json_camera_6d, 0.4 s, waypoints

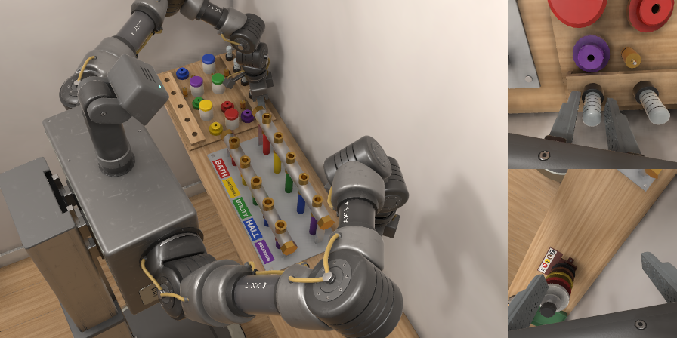R 216 148 1168, 1 59 81, 34 -76 55, 110. L 23 -202 1832, 13 57 81, -13 -80 58, 29. Base. Camera 1422, -1 -59 -81
{"right": {"position": [0.216, 0.148, 1.168], "rotation": [-0.940, -0.270, 0.208, 0.341, -0.762, 0.550], "gripper": 0.110}, "left": {"position": [0.023, -0.202, 1.832], "rotation": [-0.982, 0.187, 0.030, -0.135, -0.803, 0.581], "gripper": 0.029}, "base": [0.000, 0.000, 0.000]}

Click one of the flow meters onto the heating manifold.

{"right": {"position": [0.216, 0.148, 1.168], "rotation": [-0.940, -0.271, 0.207, 0.341, -0.762, 0.551], "gripper": 0.110}, "left": {"position": [0.023, -0.201, 1.832], "rotation": [-0.982, 0.187, 0.030, -0.135, -0.802, 0.581], "gripper": 0.008}, "base": [0.000, 0.000, 0.001]}
